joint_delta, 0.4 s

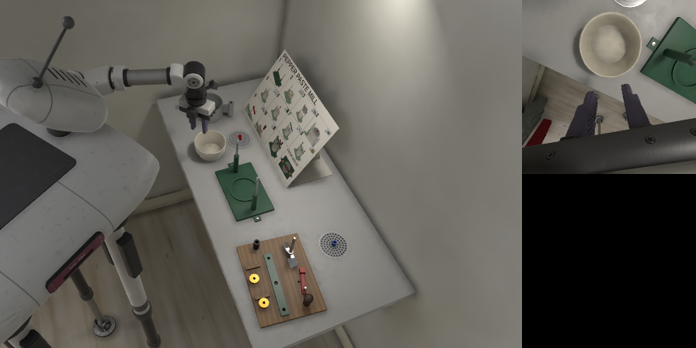R joints -64 98 79 119 76 93 117, 655 14 163, 0 -6 -100, 12 -99 6, 34. Torso joints 586. Camera -199 -634 1304, 56 26 -79, 52 -85 9

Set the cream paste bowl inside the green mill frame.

R484446577444578457563495
